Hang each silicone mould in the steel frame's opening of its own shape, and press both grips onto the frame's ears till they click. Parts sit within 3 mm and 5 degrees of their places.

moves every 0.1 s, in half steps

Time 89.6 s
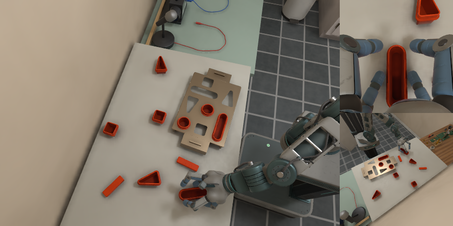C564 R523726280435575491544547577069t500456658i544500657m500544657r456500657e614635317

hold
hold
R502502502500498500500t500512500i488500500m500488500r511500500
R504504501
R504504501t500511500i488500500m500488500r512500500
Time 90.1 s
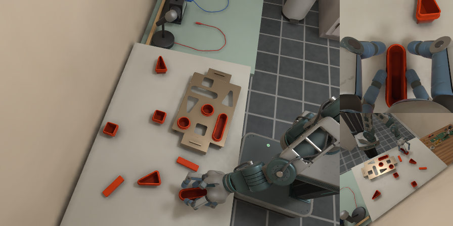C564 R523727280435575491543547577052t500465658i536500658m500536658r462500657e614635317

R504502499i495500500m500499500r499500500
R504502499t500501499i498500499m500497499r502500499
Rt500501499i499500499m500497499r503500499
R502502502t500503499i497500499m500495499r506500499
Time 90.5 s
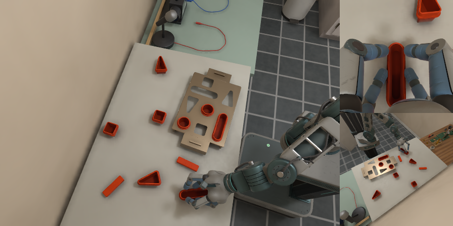C564 R524727280435575491543547577045t500469657i531500657m500534657r465500657e614635317

R502502502m500495499
R502496502
R500488500
R500476500e507498515
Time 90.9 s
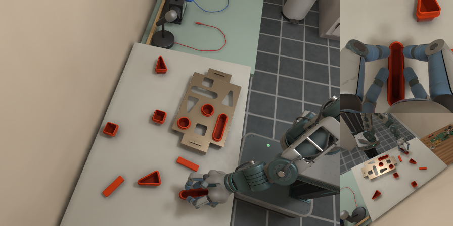C564 R524727280435575491543547577040t500472656i529500656m500531657r467500657e615635317

R501464506
R502448518500502500500
R505436534500504500500
R509440562500508500500
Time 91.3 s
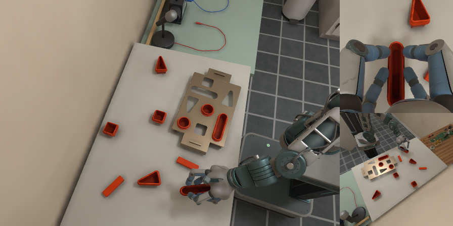C564 R525717284435575492544547577039t500472657i529500656m500531657r468500657e620634324

R512450589500512500500
R514468605500514500500
R515484609500516498500
R515496611502516498500
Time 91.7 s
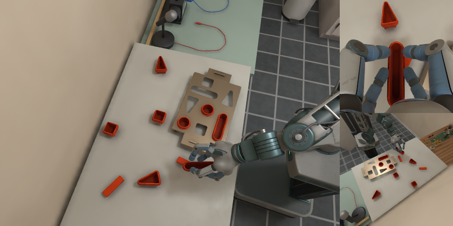C564 R527709305434575498551547572039t500472657i529500656m500531657r468500657e629633336

R517498611502516500500
R517500611500516500500
R517500611500514500500
R515500611500514500500e530504539
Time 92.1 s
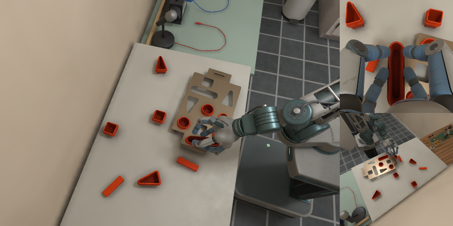C564 R530709326434575504558547567039t500472657i529500656m500531657r468500657e637634344

R517500611500516500500
R517500611500516498500
R517500611500516498500
R515498611500514500500
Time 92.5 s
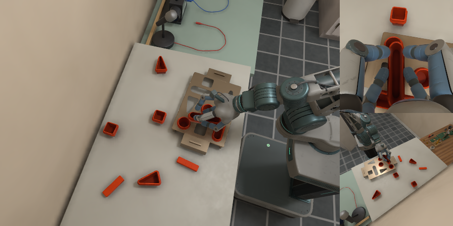C564 R533709350436576511565547560039t500472657i529500656m500531657r468500657e643635350

R515500613500514500500
R517502613502516500500
R516504609502516500500
R513510593500512500500
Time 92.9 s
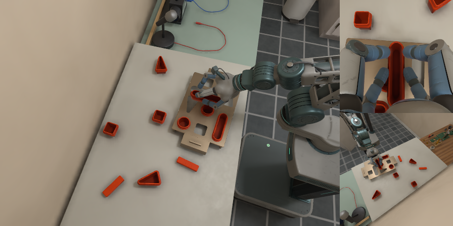C564 R537709376438576520572546551039t500472657i529500656m500531657r468500657e644635354

R512516577500510500500
R509520551500508500500
R506520529
R502512512
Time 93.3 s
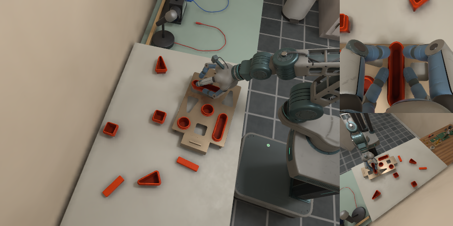C564 R538713388439576523575546547039t500472656i529500656m500531657r468500657e641634356

R501504504
hold
hold
R498512500
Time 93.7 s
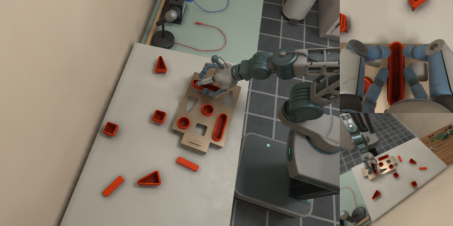C564 R538714389439576523575546547039t500472657i529500656m500531657r468500657e641634357

R496524501
R496534501
R498536500
R500530500
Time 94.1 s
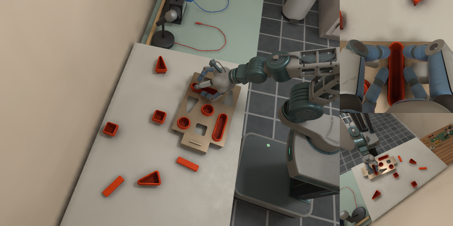C564 R537721389439576523575546547039t500472657i529500656m500531657r468500657e637633358

R500522500
R500514500
R500508500
R500504500
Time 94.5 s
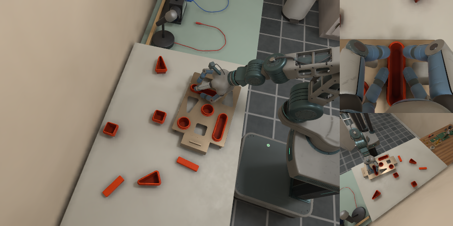C564 R537724389439576523575546547040t500472657i529500656m500531657r467500657e634633358

hold
hold
hold
R500494500t500498500i501500500m500499499r501500499
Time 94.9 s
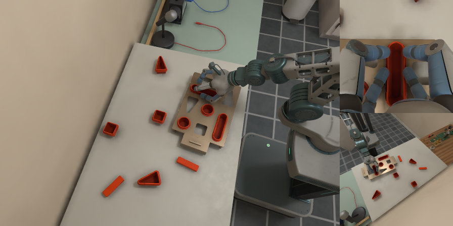C564 R537724389439576523575546547040t500472657i529500656m500531657r467500657e634633358

R498488500t500493501i506500501m500504500r497500500
R498480500t500488501i511500501m500509500r493500500
R498472500t500488501i512500501m500508500r493500500e517502503
R493460495m500507500
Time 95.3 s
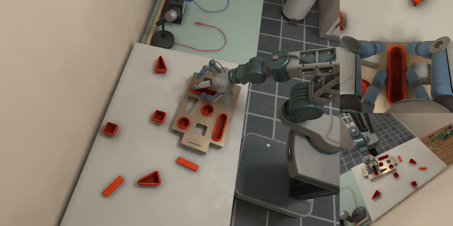C564 R537719389439576523575546547061t500459658i539500658m500540657r459500658e636633358

R483448485t500497500m500503500
R462446467499498496500r499500500
R446450454499498494500
R433466444497498495500
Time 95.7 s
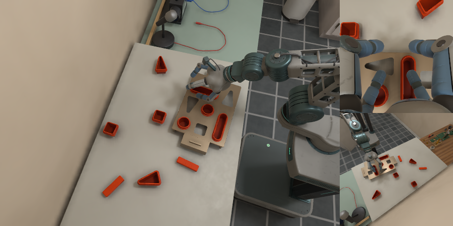C564 R530709383440577522575545548065t500458658i542500658m500542657r458500658e635633356

R428482439497498495500
R426494438499498494500
R426498438499498494500
R426502438499498494500
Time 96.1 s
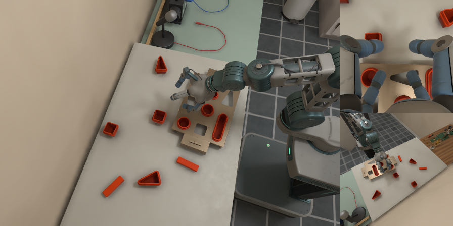C564 R513707368444581519577542548065t500458658i542500658m500542657r458500658e620633351

R428506439497498496500
R436512448497498496500
R450516457
R468520472500498500500
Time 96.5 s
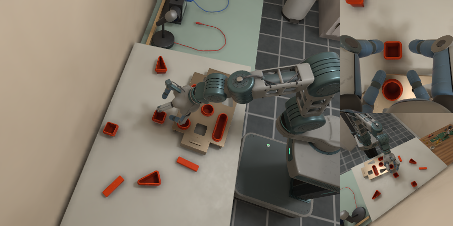C564 R501710357447583517578540549065t500458658i542500658m500542657r458500658e606636346

R482520483
R493512495500500500500
hold
hold
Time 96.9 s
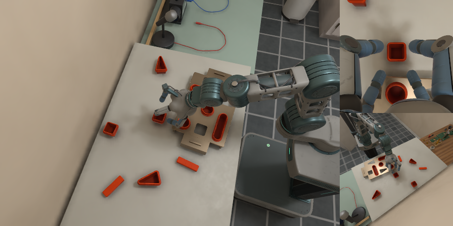C564 R499712356447583517578540549065t500458658i542500658m500542657r458500658e603637345

B501500500
B510500500
B524500500
B534500500
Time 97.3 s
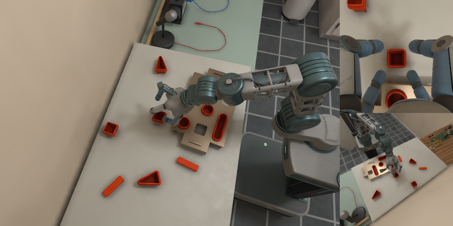C564 R493712358447583517578540549065t500458658i542500658m500542657r458500658e598637347

B534500500
B525500500
hold
hold
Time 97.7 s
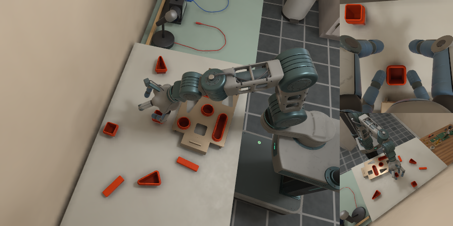C564 R484713361447583517578540549065t500458658i542500658m500542657r458500658e588637350

hold
hold
R498518500t500498500i502500500m500502500r498500500
R502534500t500489500i511500500m500511500r489500500
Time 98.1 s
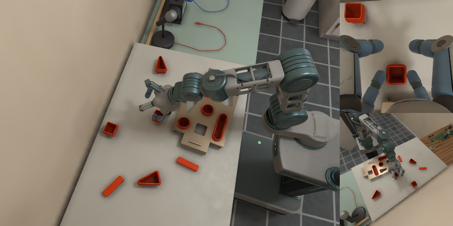C564 R485713361447583517578540549066t500457658i542500658m500542657r458500658e588637350

R502548500
R500552500
R500544500
R500532500500498500500
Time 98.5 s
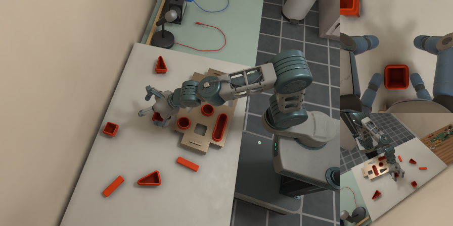C564 R485724361447583518578540549086t500447658i552500658m500552657r448500658e584639350

R502520500
R502514500
hold
hold
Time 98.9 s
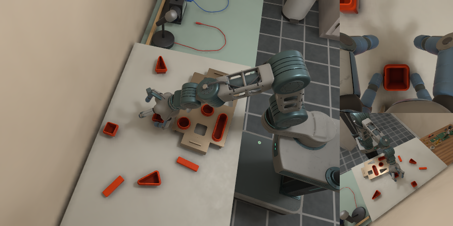C564 R485727361447583517577540549086t500447658i552500658m500553657r447500658e583639350

hold
R502500500t500512500i488500500m500488500r512500500
R504500499
R506500499t500512500i488500500m500488500r512500500
R504500499500502500500t500502499i496500499m500496499r504500499
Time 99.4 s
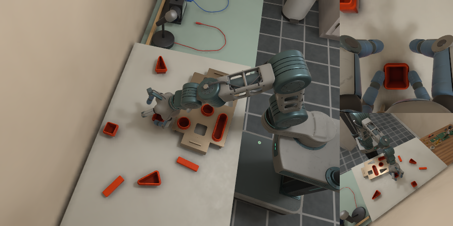C564 R486727361447583517577540549066t500459658i542500658m500544658r456500658e584639350

R502500500
R502502500
R504502499t500502500i497500499m500495499r505500499
hold
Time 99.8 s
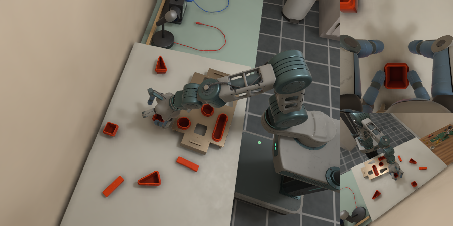C564 R486727361447583518578540549064t500459657i540500657m500542657r458500657e584639350

R502496498
R502488500i499500500
R502474502500498500500
R503462504
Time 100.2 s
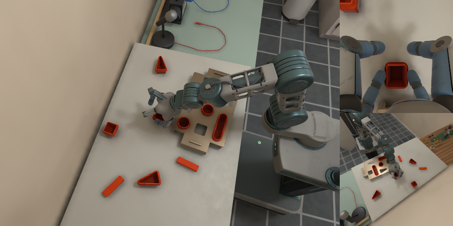C564 R487725361447583517578540549061t500461657i538500656m500541657r459500657e586638350

R510446508500492500500
R519436512500484500500
R534440524500474500500
R543454530500464500500
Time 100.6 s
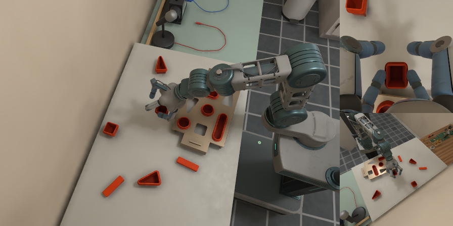C564 R491712363445583512571540558061t500461657i538500656m500541657r459500657e595635354

R548472533500460498500
R552486532498460498500
R550496533498460498500
R552500534498460500500
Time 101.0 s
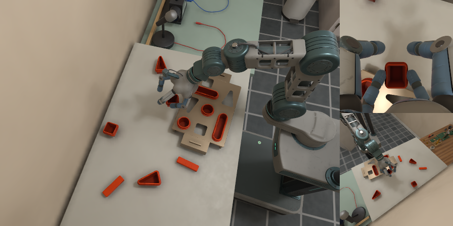C564 R501708370444583495552539576060t500461657i538500656m500541657r459500657e605634363

R552502534500460500500
R552500534500460498500
R552502534498458498500
R552502534498458498500
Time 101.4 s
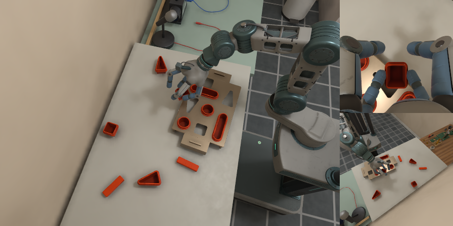C564 R510708376447583482532539586060t500461657i538500656m500541657r459500657e611633372

R552500534498460498500
R552500532498460498500
R552502534498460500500
R554502536500460500500
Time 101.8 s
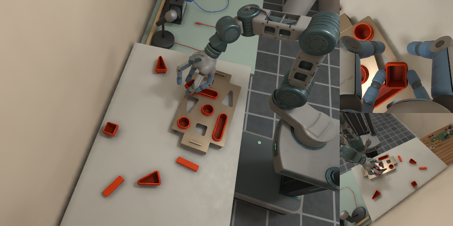C564 R523708383456583466502539592060t500461657i538500656m500541657r459500657e612634382

R554502536500460498500
R554504536498458498500
R552506536498458498500
R552508536498460498500
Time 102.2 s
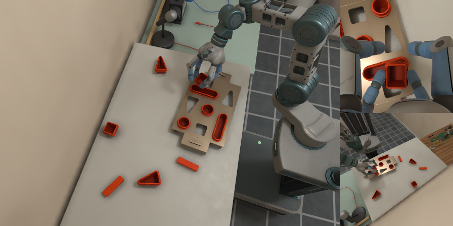C564 R534709391468583454475539589060t500461657i538500656m500541657r459500657e611637393

R547512529498466498500
R538516525500472500500
R526520517500480500500
R518522508500488498500
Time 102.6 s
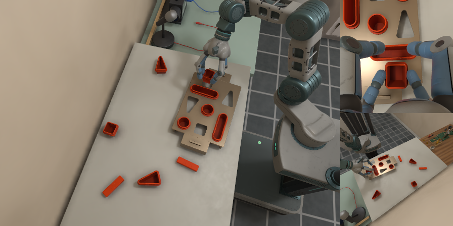C564 R543711396478583449457539582060t500461657i538500656m500541657r459500657e609640400

R509516504500494498500
hold
hold
hold
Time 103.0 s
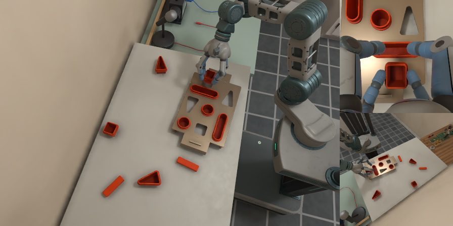C564 R544714396480583448455539580060t500461657i538500656m500541657r459500657e609641401

R500512498
R497524496
R499534496
R500536498
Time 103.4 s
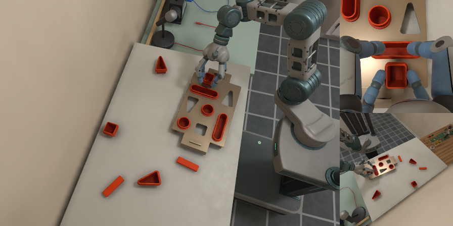C564 R544719396480583448455540580060t500461657i538500656m500541657r459500657e608641401

R500530500500500500500
R500522500
R500514500
R500508500
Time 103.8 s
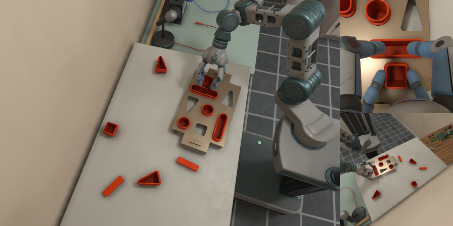C564 R544723396480583447455540580061t500461657i538500656m500541657r459500657e608641402

hold
hold
hold
hold
hold
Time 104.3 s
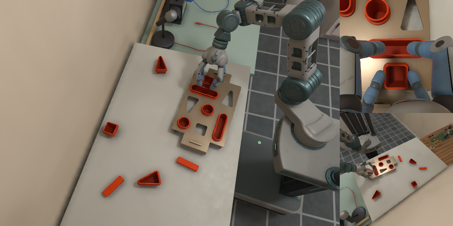C564 R544724396480583448455540580063t500461657i538500656m500543657r457500658e608641402

R500496498
R499490496t500497500i503500500m500498499r502500499
R499480496t500492501i509500501m500503500r497500500
R496472493500502500500t500490501i512500501m500507500r494500500
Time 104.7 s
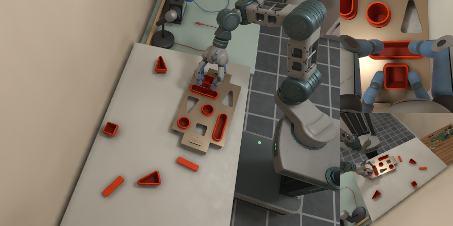C564 R544722395480583448455540580068t500458657i541500657m500545657r455500658e608641401

R485464479498506500500t500492500i510500501r494500500
R473460459496510501500m500505500r495500500
R458468435495516503500m500502500r498500500
R448478417493522506500e507484454
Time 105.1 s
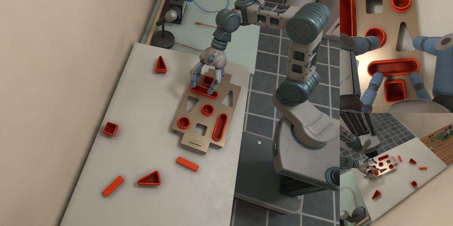C564 R538714387475582448461541582081t500450657i550500658m500550657r450500658e608638395

R444488409493524506500
R444492409493526506500
R442496408493526506500
R442498408493526506500
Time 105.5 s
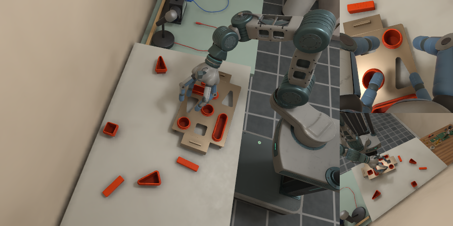C564 R525712365462577449477545586082t500450657i550500658m500550657r450500658e609635384

R442498408495526505500
R442498408495526507500
R444500405495526507500
R444500407495526507500
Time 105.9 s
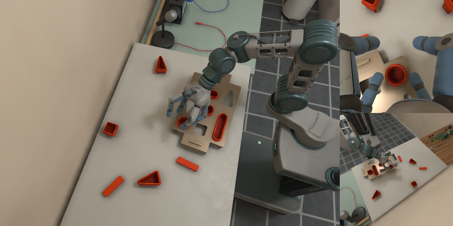C564 R512712345450574454492548587082t500450657i550500658m500550657r450500658e607634372

R444498407496526509500
R444498405496526509500
R444498405496526509500
R444500405498526509500
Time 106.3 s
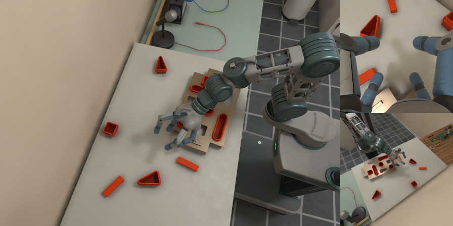C564 R500711325439569462505551586082t500450657i550500658m500550657r450500658e604634360

R446500405498526509500
R446500405498526509500
R444502405498526509500
R444504407498526509500
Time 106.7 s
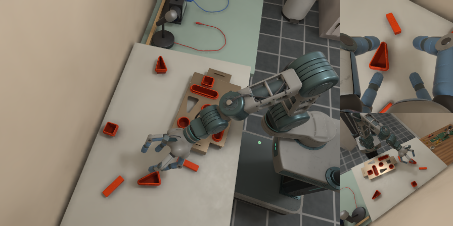C564 R489712305429565472518554582082t500450657i550500658m500550657r450500658e596635345

R452510418500524508500
R464514434500520508500
R475518458499512506500
R485520477501508504500
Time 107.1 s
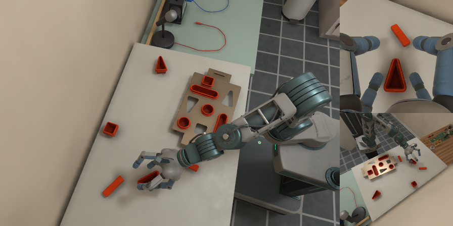C564 R482715293424562480525556579082t500450657i550500658m500550657r450500658e589637331

R492514491
hold
hold
hold
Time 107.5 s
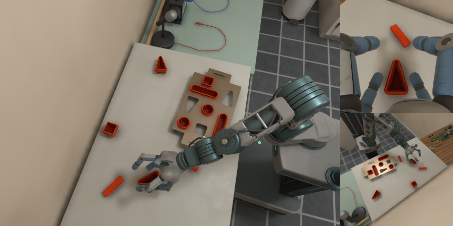C564 R481716292423562481526556579082t500450657i550500658m500550657r450500658e588638328

hold
R500512500t500501500i497500500m500497500r503500500
R500524500t500503499i495500499m500496499r505500499
R500534500t500501500i498500500m500498500r502500500
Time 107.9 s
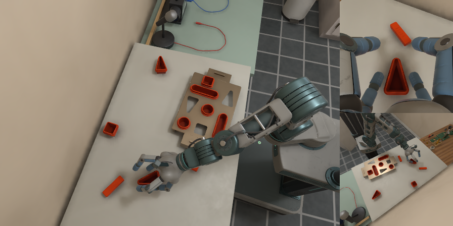C564 R481719292423562481526556579077t500451657i547500657m500548657r453500657e587639328

R500534500t500503500i496500500m500496500r504500500
R500530500t500501500i498500500m500498500r502500500
R500522500t500502500i496500500m500496500r504500500
R500514500
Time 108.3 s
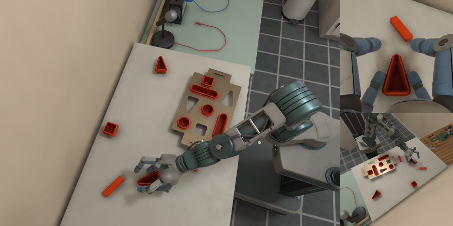C564 R481725292423562481526556579073t500453657i545500657m500545657r456500657e584640326

R500508500i501500500m500501500r499500500
R500504500
hold
hold
R502502502t500505500i494500500m500494500r506500500
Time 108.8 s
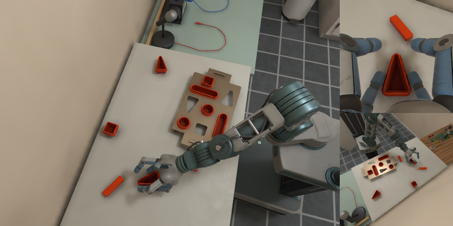C564 R481726292423562481525556579073t500454657i546500657m500546657r454500657e583641326

R504504501t500511500i488500500m500489500r512500500
Rt500511500i488500500m500489500r512500500
R504502499i494500500r506500500
Rt500499500i499500499m500498499r502500499
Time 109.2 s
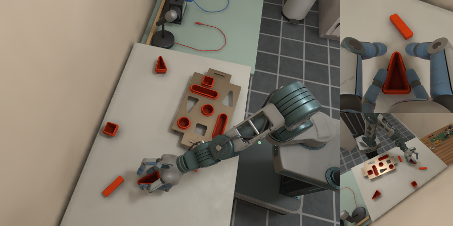C564 R482726292423561481525556579053t500465657i534500657m500537658r463500658e583641326

R502504500
R502504502
hold
R502498502
R502492502500500498500
